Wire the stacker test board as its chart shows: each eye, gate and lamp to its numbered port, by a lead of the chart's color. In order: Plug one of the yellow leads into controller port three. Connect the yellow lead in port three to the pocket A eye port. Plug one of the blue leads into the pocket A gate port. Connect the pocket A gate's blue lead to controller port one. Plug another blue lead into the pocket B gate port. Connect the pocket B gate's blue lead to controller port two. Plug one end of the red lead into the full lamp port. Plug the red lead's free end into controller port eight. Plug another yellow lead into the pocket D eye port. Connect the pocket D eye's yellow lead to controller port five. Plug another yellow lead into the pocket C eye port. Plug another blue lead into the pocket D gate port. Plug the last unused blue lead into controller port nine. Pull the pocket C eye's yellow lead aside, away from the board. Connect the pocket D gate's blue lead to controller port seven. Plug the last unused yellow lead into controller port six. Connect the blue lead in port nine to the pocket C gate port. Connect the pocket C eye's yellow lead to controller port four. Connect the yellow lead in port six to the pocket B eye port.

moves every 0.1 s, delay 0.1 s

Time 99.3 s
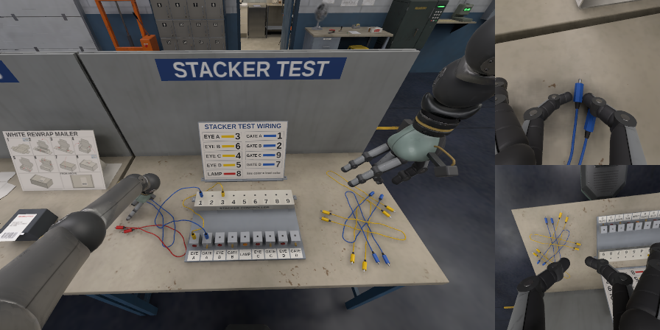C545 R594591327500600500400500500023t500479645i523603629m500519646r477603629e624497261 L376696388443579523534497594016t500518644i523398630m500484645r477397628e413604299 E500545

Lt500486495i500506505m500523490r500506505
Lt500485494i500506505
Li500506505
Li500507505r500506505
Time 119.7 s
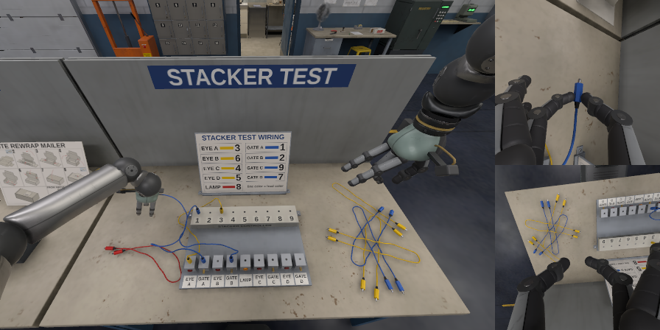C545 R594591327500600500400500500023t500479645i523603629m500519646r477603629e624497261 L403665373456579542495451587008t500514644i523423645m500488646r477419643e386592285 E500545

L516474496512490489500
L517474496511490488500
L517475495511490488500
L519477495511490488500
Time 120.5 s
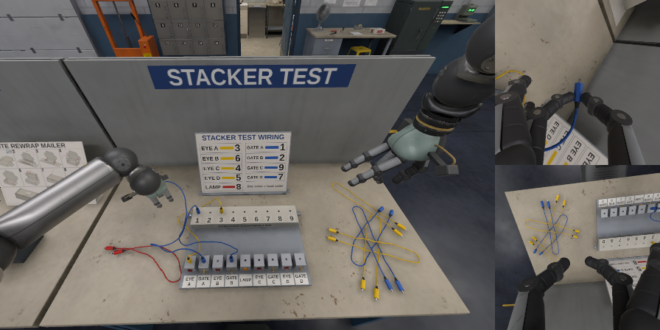C545 R594591327500600500400500500023t500479645i523603629m500519646r477603629e624497261 L421646369470576558449436557009t500515645i523423645m500488646r477423645e384592282 E500545

L530498492510491486500
L531499492509491486500
L530499493508491486500t500491496i500499500m500513494
L530500493508491485500t500493497m500511496
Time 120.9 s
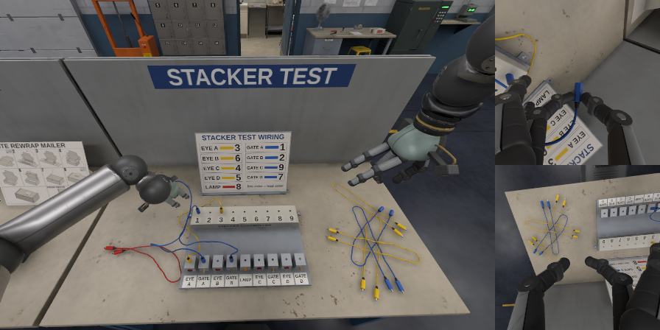C545 R594591327500600500400500500023t500479645i523603629m500519646r477603629e624497261 L435646366477573564429442540009t500515645i523423645m500488646r477423645e387596282 E500545

L529499493508491485500
L529499492508492485500
L529499492508492485500
L530499491508492485500t500492497m500512495
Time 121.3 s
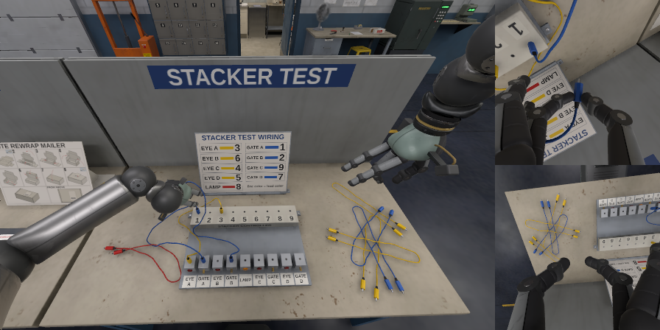C545 R594591327500600500400500500023t500479645i523603629m500519646r477603629e624497261 L448646364485569570413457523009t500514645i523422645m500488646r477423645e388601279 E500545

L530500492507492484500
L529501493506493484500
L528504493506493484500t500491496m500514494
L525508493506493484500t500489496m500516493
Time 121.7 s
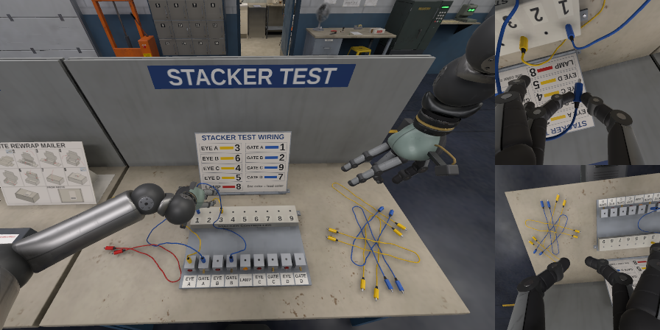C545 R594591327500600500400500500023t500479645i523603629m500519646r477603629e624497261 L459647362491566575404475511009t500514645i523422645m500488646r477423645e388602279 E500545

L517515494505494485500t500487494m500519491
L509522496504495487500t500486494m500521490e498472519
L503527498503495489500t500485493m500524488
L500537497502497492500t500484493
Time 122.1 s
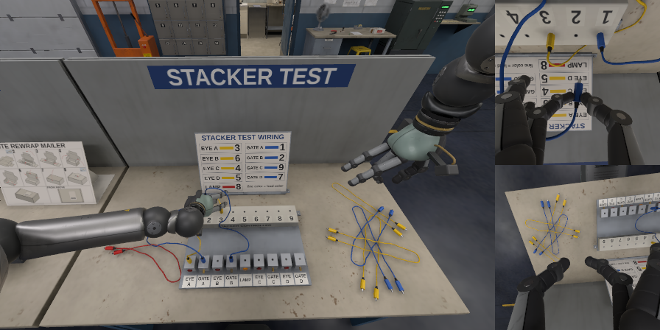C545 R594591327500600500400500500023t500479645i523603629m500519646r477603629e624497261 L467657360497562579400496500008t500514644i523422645m500488646r477423645e387589288 E500545

L499543498502499496500t500486494m500521490
L499537498t500491496i500501501m500513494
L500525498t500492497m500512495
L500513498t500493497m500511495
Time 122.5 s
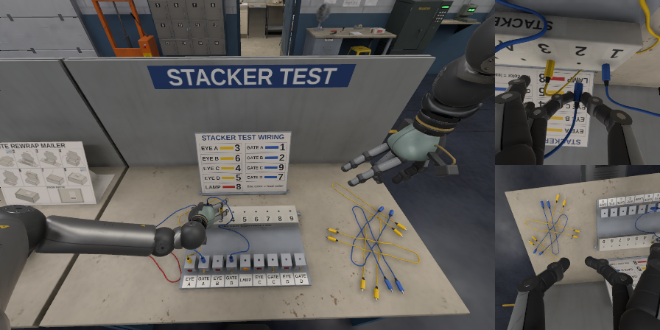C545 R594591327500600500400500500023t500479645i523603629m500519646r477603629e624497261 L467671360499560580400500499008t500514644i523422645m500488646r477423645e392590293 E500545

hold
L499500497
hold
hold
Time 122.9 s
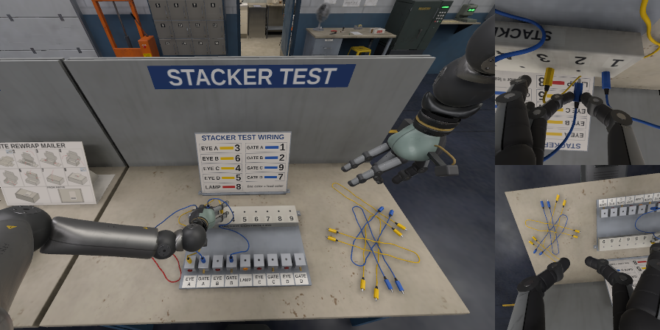C545 R594591327500600500400500500023t500479645i523603629m500519646r477603629e624497261 L467673360499560580400500499009t500514645i523423646m500488646r477423645e394591294 E500545

hold
L500502500499500497500
L500505501497500495500
L499506501
L499506500499500498500
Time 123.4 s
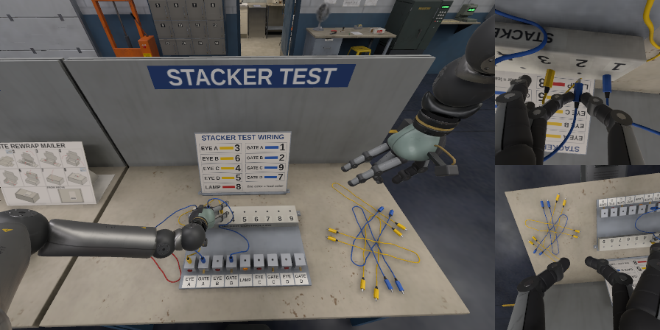C545 R594591327500600500400500500023t500479645i523603629m500519646r477603629e624497261 L467675361501562578400504499009t500514645i523423646m500488646r477423645e392593291 E500545

L500506499
L500505499
hold
hold
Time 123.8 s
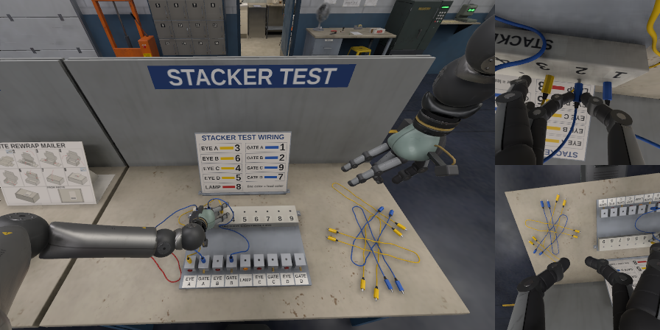C545 R594591327500600500400500500023t500479645i523603629m500519646r477603629e624497261 L467677361502563578400505499009t500514644i523423646m500488646r477423645e393593291 E500545

hold
hold
hold
hold
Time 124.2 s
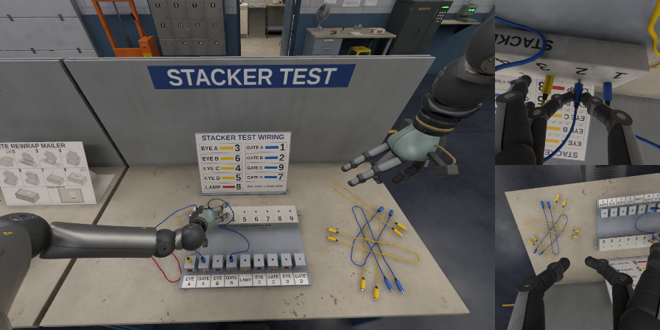C545 R594591327500600500400500500023t500479645i523603629m500519646r477603629e624497261 L467677361502563578400505499009t500514644i523423646m500488646r477423645e393593291 E500545

L500497499t500491496i500499499m500514494
L500495499t500489496m500517493
L500495500t500491496m500514494
L500498501t500493498i500501500m500511496
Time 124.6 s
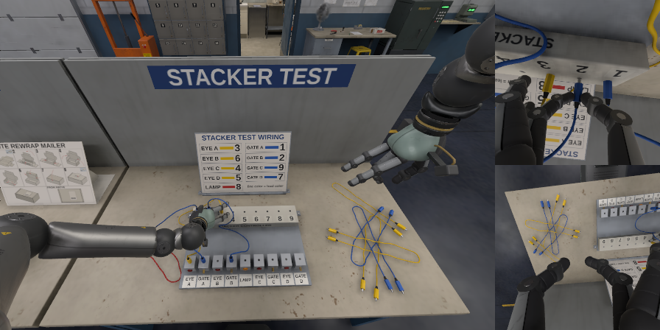C545 R594591327500600500400500500023t500479645i523603629m500519646r477603629e624497261 L467676361502563578400505499008t500514644i523422645m500488646r477423645e392593291 E500545

L500500500i500501500
L500502499
L500503499t500493497i500499500
L500503499
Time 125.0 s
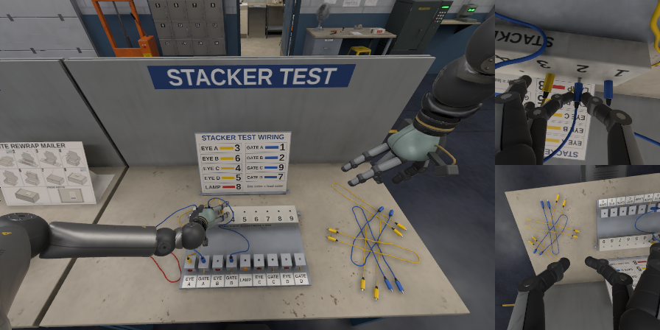C545 R594591327500600500400500500023t500479645i523603629m500519646r477603629e624497261 L467677361502563578400505499009t500514645i523423645m500488646r477423645e393594291 E500545

hold
hold
Lt500492497m500513495
Lt500490496m500516493
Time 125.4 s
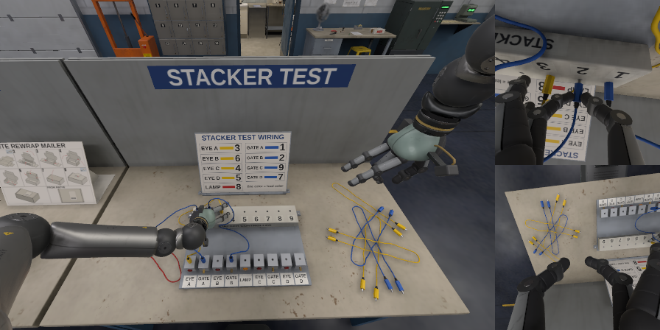C545 R594591327500600500400500500023t500479645i523603629m500519646r477603629e624497261 L467677361502563578400505499009t500514645i523422645m500488646r477423645e393594291 E500545

Lt500488495m500518492
Lt500487494m500520490
Lt500485493m500522489
Lm500523488
Lt500482492m500527486r500499500
L499501499t500478488m500533480
L499503498t500477488m500534479
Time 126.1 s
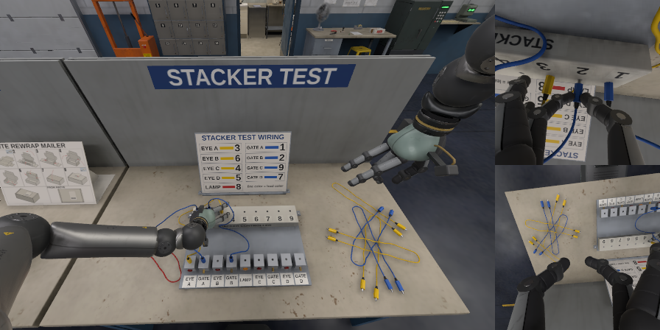C545 R594591327500600500400500500023t500479645i523603629m500519646r477603629e624497261 L467677361502563578400505499007t500513644i523422645m500488646r477422645e393594291 E500545

L499504498
L499505499r500501500
L499506500
L499508500500500500500
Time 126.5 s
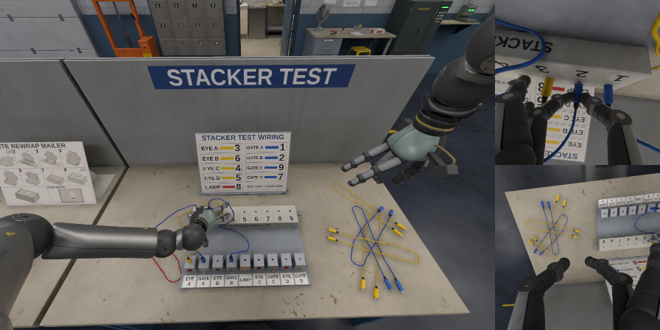C545 R594591327500600500400500500023t500479645i523603629m500519646r477603629e624497262 L467678362502563578400505499007t500512644i523422645m500488646r477422645e393594292 E500545

L499510500
L499509500
L499509500
hold
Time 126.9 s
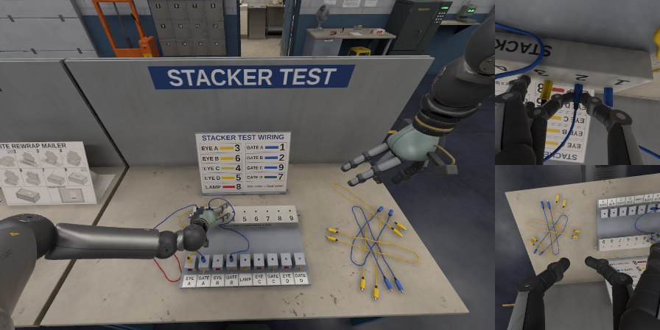C545 R594591327500600500400500500023t500479645i523603629m500519646r477603629e624497262 L467680362502562578400506498006t500512644i523422645m500488646r477423645e394595293 E500545

hold
hold
hold
hold
L499503500t500488495m500519492
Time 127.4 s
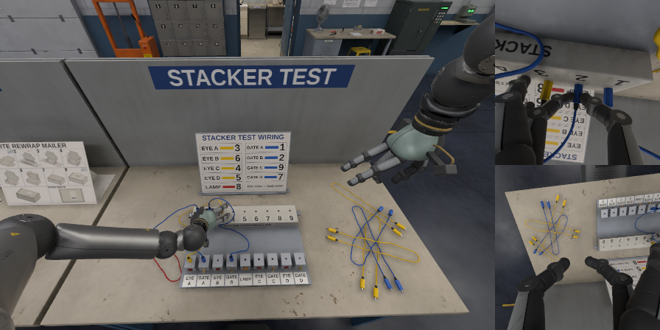C545 R594591328500600500400500500023t500479645i523603629m500519646r477603629e624497263 L467680362502562579400506498006t500512644i523422645m500488646r477423645e394595293 E500545

L500499499t500500499m500501500e499497501
L500499500t500501500m500499500e500497502
hold
Lt500500499
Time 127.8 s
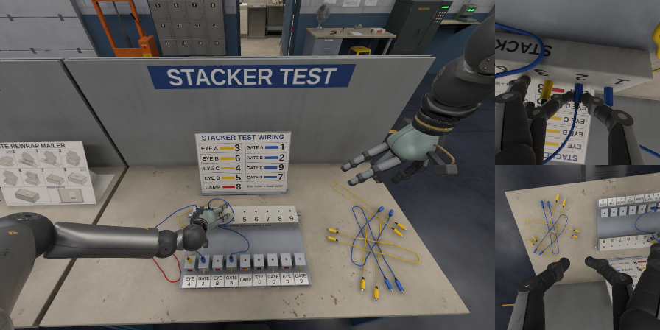C545 R594591327500600500400500500023t500479645i523603629m500519646r477603629e624497261 L467679361502563578400505499011t500515644i523422645m500486646r477423645e394594292 E500545

Lt500501500i500498499m500499500r500498499
L500498499t500505500i500495498m500495500r500495498
L500498498499500500500t500506501i500486493m500494500r500486493
L499498488496500500500t500507501i500484491r500485492
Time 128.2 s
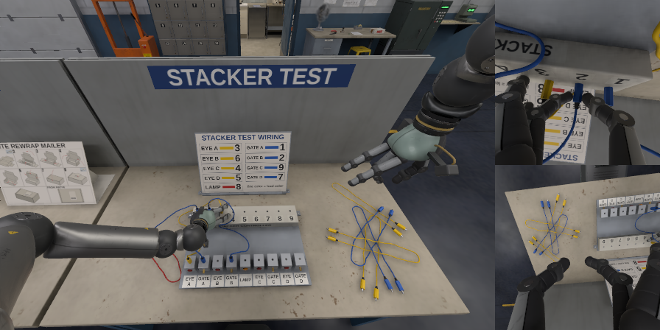C545 R594591327500600500400500500023t500479645i523603629m500519646r477603629e624497261 L467679361502563578400505499017t500518644i523416643m500483646r477417643e394594292 E500545

L499497477491500500500t500504501i500484489r500487492
L501492475489500500500t500502500i500490492m500499500r500488491
L501488479489500500500i500493494r500490493
L500486482488500500500i500493494
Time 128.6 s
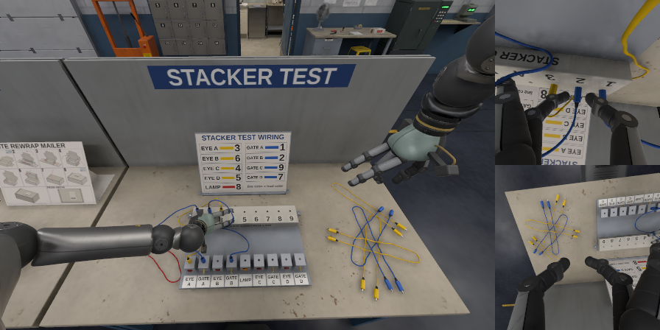C545 R594591327500600500400500500023t500479645i523603629m500519646r477603629e624497261 L467677352502574568400505498024t500521645i523404635m500480646r477402633e389596285 E500545

L499482488489500500500i500493494r500496497
L498477494491500501500i500496496
L498473497492501502500i500498498r500499499e514506511
L494465496493504505500e515494522
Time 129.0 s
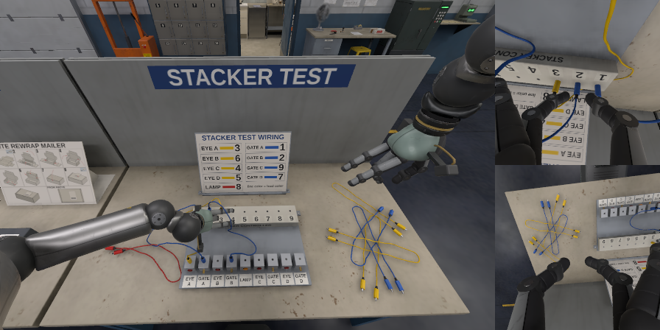C545 R594591327500600500400500500023t500479645i523603629m500519646r477603629e624497261 L466667348502582556400504498024t500521644i523399630m500480646r477397629e390600283 E500545

L489457497496507509500e512474533
L486461497497508511500r500498498e505452538
L483469497497508511500r500496496e501438534
L480475495496508511500r500495495e498439524
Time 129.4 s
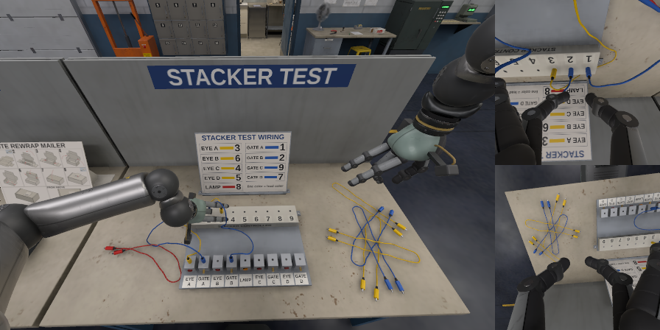C545 R594591327500600500400500500023t500479645i523603629m500519646r477603629e624497261 L461652346496585553401490510024t500522644i523398630m500480646r477400632e392582296 E500545

L473477493495509512500r500494494e494447512
L466480491495511513500r500493493e489456499
L461487490495512514500r500493492e484462492
L459494490494512513500r500493493e484464487
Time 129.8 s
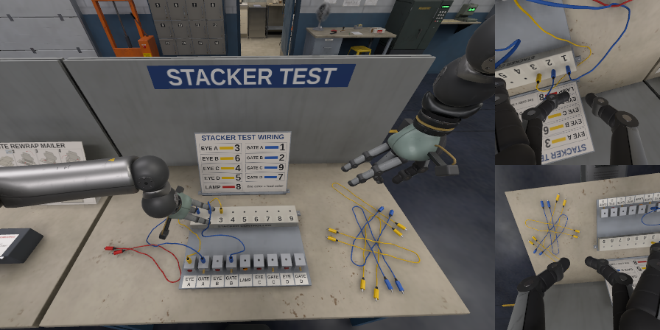C545 R594591327500600500400500500023t500479645i523603629m500519646r477603629e624497261 L447644343487586549408472526024t500521644i523398630m500480646r477398630e387562297 E500545

L458498490494512513500r500496495e484466486
L458499490494512513500r500498498e486471485
L458500490493512513500r500499500e487475483
L458499490492512512500r500499499e485485480
